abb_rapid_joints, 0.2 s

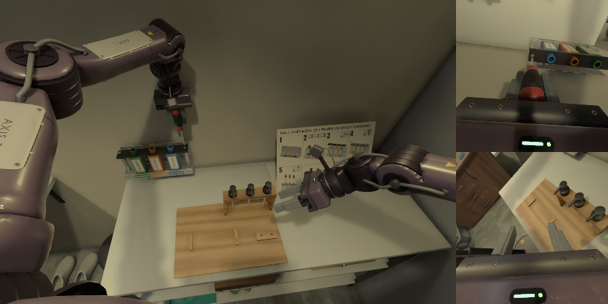R joints 103 45 -126 105 -23 33 -91, 448 -36 308, -16 73 -67, 91 -16 -38, 56. L joints 104 32 -118 50 -78 19 133, 643 350 346, 7 3 -100, -42 91 0, 29. Torso joints 920. Base. Head 16 47. Camera 135 23 810, 65 19 -73, 28 -96 0
T_ROB_R: MoveAbsJ [103.1,45.2,-125.8,105.1,-22.8,33.2,-90.8], vmax, fine, tool0;
T_ROB_R: g_MoveTo 55.7;
T_ROB_L: MoveAbsJ [104.1,32.1,-117.6,50.4,-78.1,18.8,133.2], vmax, fine, tool0;
T_ROB_L: g_MoveTo 28.7;
Set_torso [919.6];
Set_base [0.0,0.0,0.0];
Set_head [16.0,47.0];

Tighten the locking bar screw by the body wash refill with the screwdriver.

T_ROB_R: MoveAbsJ [103.0,45.1,-125.8,105.0,-22.7,33.1,-90.9], vmax, fine, tool0;
T_ROB_L: MoveAbsJ [103.8,32.2,-117.9,51.0,-77.4,18.6,143.4], vmax, fine, tool0;
T_ROB_L: g_MoveTo 0.0;
Set_torso [920.6];
Set_base [-0.1,0.0,0.0];
